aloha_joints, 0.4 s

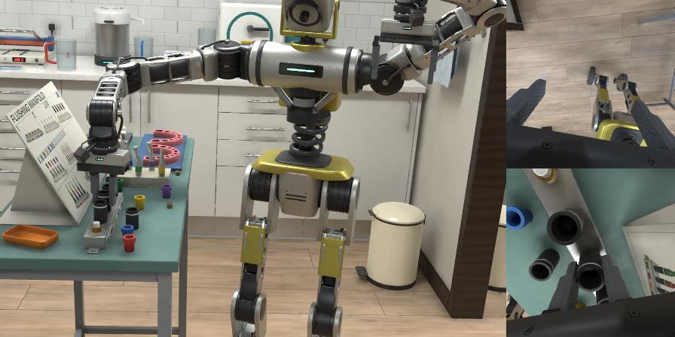R joints 77 54 -83 75 -96 84 13, 510 -371 64, 0 0 -100, 13 -99 0, 29. L joints -13 130 43 106 135 -99 40, 337 272 390, 0 0 -100, 0 -100 0, 110. Torso joints 473. Base. Camera 1832 334 626, -92 -24 -30, -27 96 5
[-0.234, 2.269, 0.752, 1.846, 2.349, -1.727, 0.693, 1.00, 1.339, 0.950, -1.454, 1.310, -1.682, 1.466, 0.231, 0.26, 0.473, 0.000, 0.000, 0.000]

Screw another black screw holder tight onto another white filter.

[-0.235, 2.270, 0.752, 1.846, 2.349, -1.727, 0.694, 1.00, 1.339, 0.950, -1.459, 1.311, -1.681, 1.462, 1.190, 0.17, 0.473, 0.000, 0.000, 0.000]
